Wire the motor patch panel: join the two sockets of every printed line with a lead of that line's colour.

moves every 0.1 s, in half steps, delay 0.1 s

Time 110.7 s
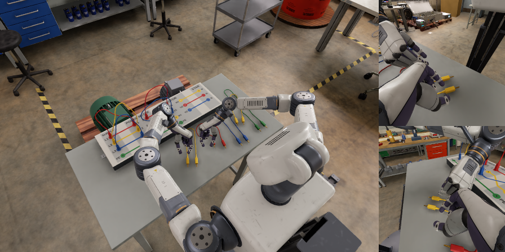C554 R528744398501576435400500497012t515527625i515566625m506543574r490540566l479539559e630693420 L500748390501580440400500497012t515472624i516434625m507456574r490459566l478461560e467691344

R500500500 L507512490
L516524482
L519536477
L518540479501498498500e488516486
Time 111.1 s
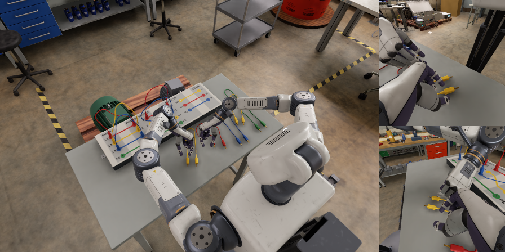C554 R528744398501576435400500497012t515527625i515566625m506543574r490540566l479539559e630693420 L501750388501580440400500497012t515472624i516434625m507456574r490459566l478461560e466693343

L511534486
L504520495
L501510498
hold
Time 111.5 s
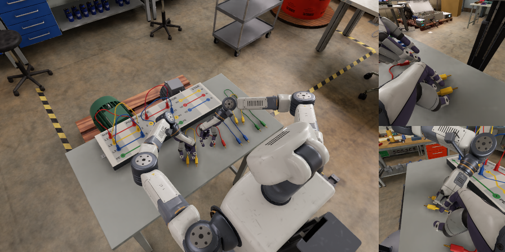C554 R528744398501576435400500497012t515527625i515566625m506543574r490540566l479539559e630693420 L504757385502580440400500496012t515472624i516434625m507456574r490459566l478461560e464696341

Lt500495500i500505500
Li501509500
Lt500495500i500505500
Lt499495500i500505500
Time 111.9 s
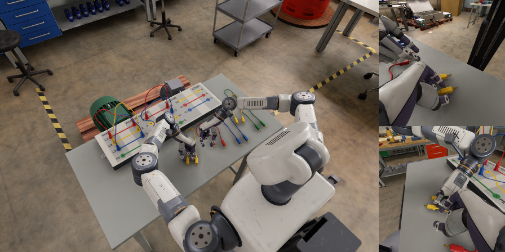C554 R528744398501576435400500497012t515527625i515566625m506543574r490540566l479539559e630693420 L504757385502580440400500496007t516470625i516438625m507456574r490459566l478461560e464696341

Lt499495500
Lt499496499i500504499
Lt500487495i502513495m500500498r500500498l501500498
Lt501479491i504520491m500500497r500500497
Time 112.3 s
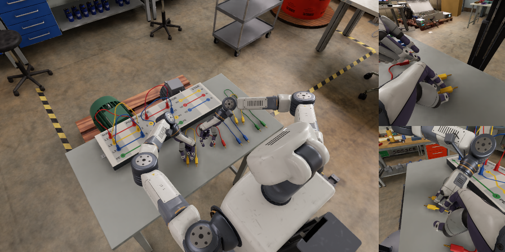C554 R528744398501576435400500497012t515527625i515566625m506543574r490540566l479539559e630693420 L504757385502580440400500496003t516467625i516441626m507456574r490459566l478461560e464696341

L500498500t501485494i503514494m500500497l501499497
L497488500t500491497i501509497m500500497r500500497
R497502498 L491476498m500500497r500500497l501500497
R483506485 L469460492m500500497l500500498
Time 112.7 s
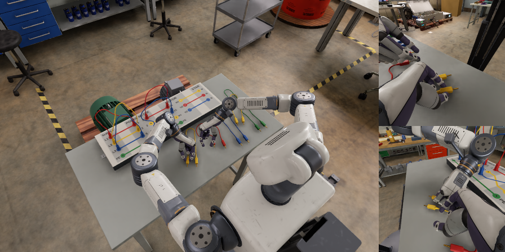C554 R528744398501576435400500497012t515527625i515566625m506543574r490540566l479539559e630693420 L504757385502580440400500496001t516465624i517442625m507456570r490459562l479460557e464695341

R469514472501500498500 L446452485t501491497m500500497r500500497l500500498
R456518462 L445460484m500500497l500500498
R454518461 L458474486e476478485
R473512475 L478488493t502490497m500500497r500499498l500499498
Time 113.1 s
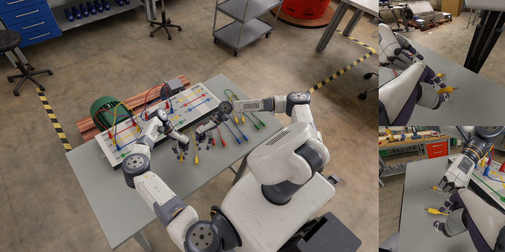C554 R523746394502577436400500497012t515527625i515566625m506543574r490540566l479539559e625695421 L496749383502580440400500496002t515466624i516442625m507456567r490459559l479460554e457691336

R492504491500500500500 L493496500
hold
Lm500499498r500499499l500499499
hold
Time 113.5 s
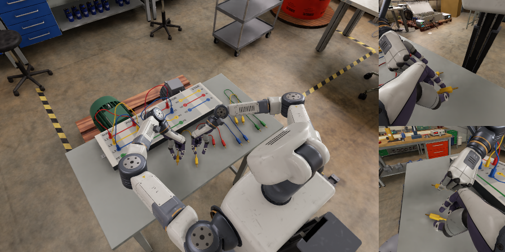C554 R518748390502577436400500497012t515527625i515566625m506543574r490540566l479539559e621696421 L492746381502580440400500496002t516466624i516442625m507456564r490459557l478459552e456689336

hold
hold
R494514491
R489526482500498500500
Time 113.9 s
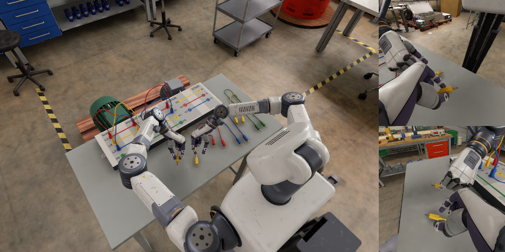C554 R518748390502577436400500497012t515527625i515566625m506543574r490540566l479539559e621696421 L492746381502580440400500496002t516466624i516442625m507455562r490458557l478459552e456689336

R485538477e478518499
R487542478e478516499
R491534486 Lr500499499l500500499
R498520493
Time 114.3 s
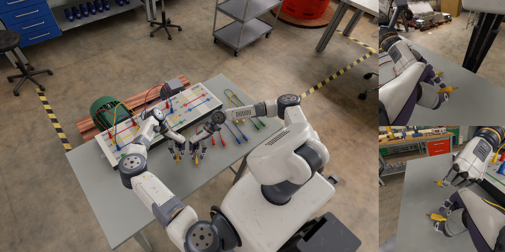C554 R516754386503577436400501496012t515527625i515566625m506543574r490540566l479539559e617699421 L492746381502580440400500496002t516466624i516442625m507455562r490458557l478459552e456689336

R501508498
hold
Rt499506500i500495500
hold
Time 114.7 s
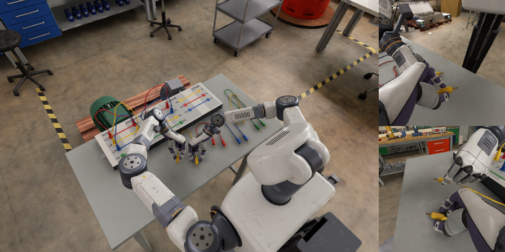C554 R515758385503577436400500496012t516528625i515566625m506543574r490540566l479539559e616701421 L492746381502580440400500496002t516466624i516442625m507455562r490457556l478459551e456689336

Ri500495500
R500502500t499506499i501495500
Ri501495500
Rt500510497i502491497m500501499r500500499l500500499
